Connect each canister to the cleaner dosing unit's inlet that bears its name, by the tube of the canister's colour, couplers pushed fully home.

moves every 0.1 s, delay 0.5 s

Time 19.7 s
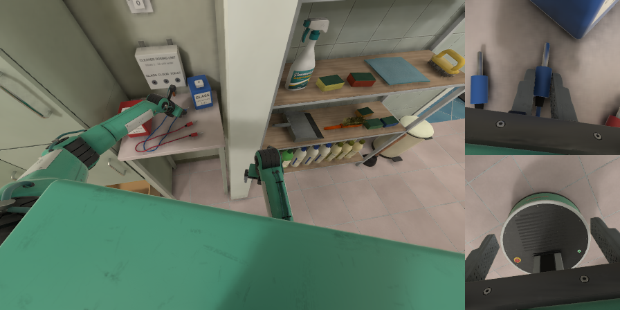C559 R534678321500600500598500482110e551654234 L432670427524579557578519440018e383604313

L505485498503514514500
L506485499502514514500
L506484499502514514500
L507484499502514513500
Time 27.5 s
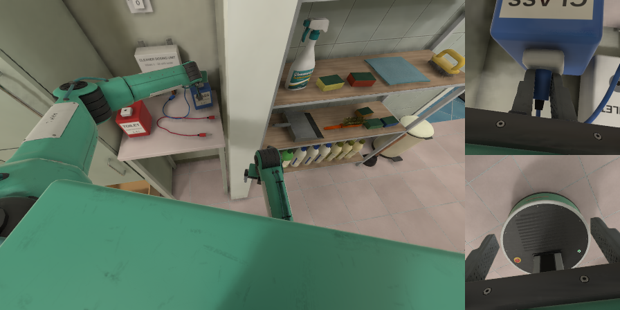C559 R534678321500600500598500482110e551654234 L457635448493564576400499492018e402578337

L502498497499499499500
L502497495498498496500
L501496492496495493500
L500496488494493490500
L502495486492492487500
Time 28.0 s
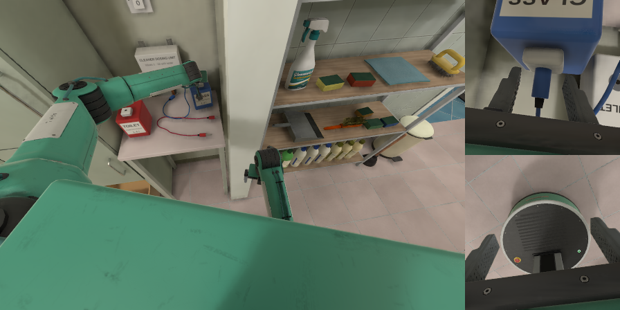C559 R534678321500600500598500482110e551654234 L457634448493564576400499492050e402578337

L503496485491491486500
L504499485491490486500
L504501485490490486500
L505501485490490486500
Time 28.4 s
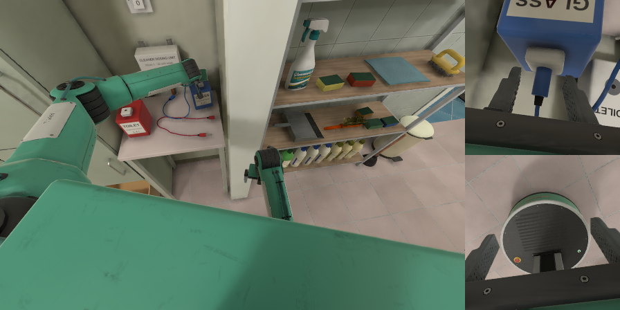C559 R534678321500600500598500482110e551654234 L457633446495569572401508485050e400578336

L505502485490491486500
L506504485490491486500
L506505486490490487500
L507507486490490487500
